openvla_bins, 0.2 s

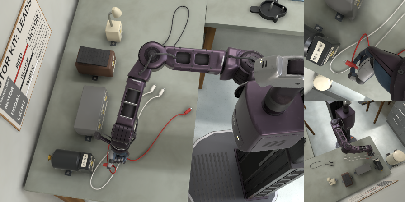R -151 241 1228, -34 91 22, 16 -17 97, 3, tips 15 26 90, 16 47 92, 5 37 56, -9 35 50, -18 34 45. Base. Camera 2079, -3 -41 -91

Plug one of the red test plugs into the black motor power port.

116 129 134 128 127 128 0 128 128 128 128 128 128 128 128 128 128 128 128 128 128 128 128 128 128
